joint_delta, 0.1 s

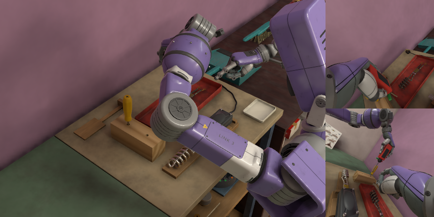R joints 131 79 -100 117 134 -29 -45, 494 -170 1026, 26 45 -86, 47 72 52, 0, tips 33 78 94, 29 110 121, 6 40 64, -10 37 59. L joints 146 29 -87 94 81 -81 55, 573 36 1153, 6 -1 -100, -98 20 -6, 35, tips 16 -22 124, 21 -72 125, 4 -73 125, -13 -68 121. Torso joints 372. Base. Camera -154 909 1926, 51 -57 -64, -74 -68 2

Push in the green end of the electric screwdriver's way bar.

R376494585521708591269500t500500500i500500500m500499500r500500500 L525458481484490459593485t505444468i498535486m501519493r501507498
